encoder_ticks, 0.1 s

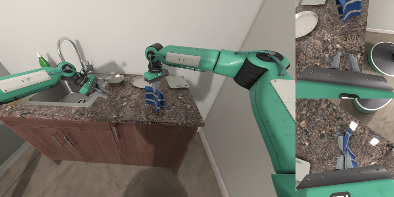R joints 108 21 -100 80 -76 92 25, 657 -86 1046, 2 -6 -100, -54 84 -7, 3. L joints 103 52 -102 92 -50 58 -69, 655 201 1031, 12 -67 -73, -98 5 -20, 26. Torso joints 576. Camera 143 -5 1380, 79 -6 -61, -7 -100 0
3277,2290,915,2961,1181,3098,2330,3,3224,2643,890,3092,1480,2708,1265,26,576

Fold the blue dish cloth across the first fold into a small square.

3263,2275,933,2955,1192,3089,2234,0,3222,2633,889,3107,1470,2690,1286,26,576
